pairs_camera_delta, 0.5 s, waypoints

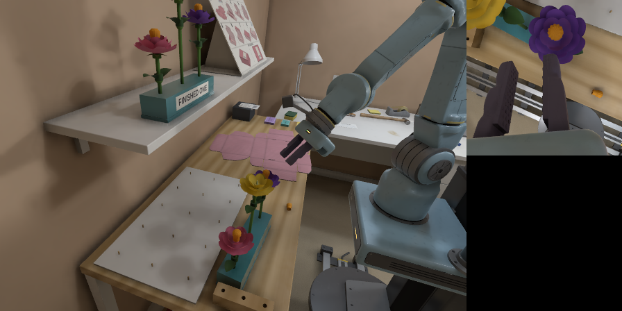R 128 -5 592, -69 69 22, -21 -49 85, 25. Base. Camera 535, 6 -87 -50

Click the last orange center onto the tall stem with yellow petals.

position x=+8 y=+23 z=+115 rotation rx=+6.7 ry=-21.9 rz=-23.5
